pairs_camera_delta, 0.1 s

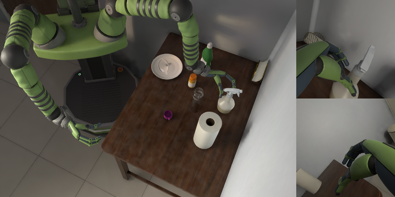R -249 164 1433, 96 4 26, 11 84 -54, 61, tips 15 3 146, 23 79 144, 6 78 144. L 429 -33 1567, 41 91 11, -91 42 -7, 60, tips 15 -3 145, 23 -79 144, 6 -79 144. Camera 1487, -3 -49 -87

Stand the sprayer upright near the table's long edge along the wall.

R: grip=+1 thumb thumb_x=+0 thumb_y=-1 thumb_z=+0 index index_x=+0 index_y=+1 index_z=+0 middle middle_x=+0 middle_y=+0 middle_z=+0 | L: position x=-16 y=-39 z=-8 rotation rx=+0.0 ry=+0.0 rz=+0.1 grip=-1 thumb thumb_x=+0 thumb_y=+0 thumb_z=+0 index index_x=+0 index_y=-1 index_z=+0 middle middle_x=+0 middle_y=+0 middle_z=+0
